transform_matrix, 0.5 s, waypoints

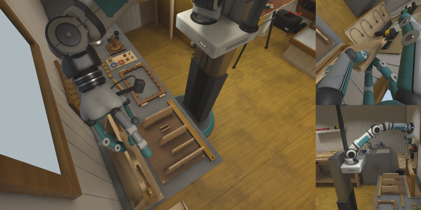R 696 453 613, -3 69 -73, 100 2 -2, 7, tips 0 -12 147, 89 -29 145, 7 9 145, -6 9 147, -89 -29 145. Base. Camera 688 614 993, -25 -48 -84, -86 51 -3
matrix: -0.001 1.000 -0.029 0.696 0.726 0.021 0.687 0.453 0.688 -0.020 -0.726 0.613; gripper: 0.007; thumb: 0.000 -0.012 0.147; index: 0.089 -0.029 0.145; middle: 0.007 0.009 0.145; ring: -0.006 0.009 0.147; little: -0.089 -0.029 0.145
base: 0.000 0.000 0.000

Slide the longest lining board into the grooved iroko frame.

matrix: 0.000 1.000 -0.026 0.701 0.722 0.018 0.692 0.454 0.692 -0.019 -0.722 0.613; gripper: 0.018; thumb: -0.001 0.020 0.121; middle: 0.000 -0.013 0.131; ring: 0.004 -0.019 0.125; little: -0.090 -0.030 0.144
